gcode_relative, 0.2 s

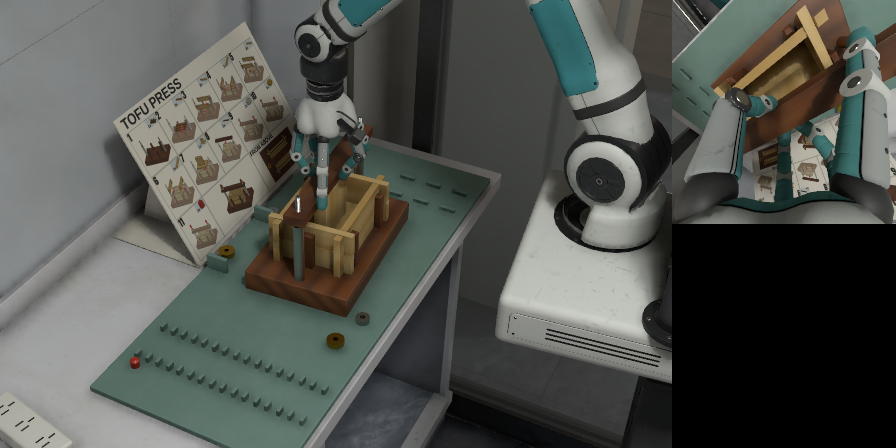R 531 -121 959, -3 -1 -100, 100 -5 -3, 32, tips 0 -26 146, 96 -32 142, 13 19 146, -13 19 146, -89 -30 145. Base. Camera 10 1234 1960, 28 -74 -61, -94 -35 0

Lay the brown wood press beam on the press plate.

G91 G1 X0.3 Y0.3 Z-5.5 A0.0 B0.0 C0.0 S16.9
M100 (middle) 1.1 0.0 0.2
